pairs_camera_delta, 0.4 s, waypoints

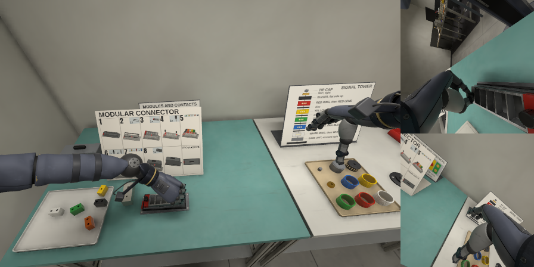R 326 22 443, 0 73 68, -10 -68 73, 96, tips 15 -12 123, 21 106 124, 4 106 125, -13 107 122, -28 104 102. L -76 229 632, 37 36 86, -72 -48 51, 0, tips 19 -40 123, 15 -61 126, 6 -44 65, -9 -41 58, -21 -40 52. Base. Head -6 43. Camera 654, 0 -73 -68

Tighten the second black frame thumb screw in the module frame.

R: position x=+0 y=+0 z=-1 | L: position x=+1 y=+1 z=-1 rotation rx=-0.2 ry=+12.3 rz=+11.5 thumb thumb_x=+1 thumb_y=-37 thumb_z=-22 index index_x=+10 index_y=+44 index_z=-28 middle middle_x=+0 middle_y=-1 middle_z=-2 ring ring_x=-1 ring_y=-1 ring_z=-1 little little_x=+0 little_y=-1 little_z=-2
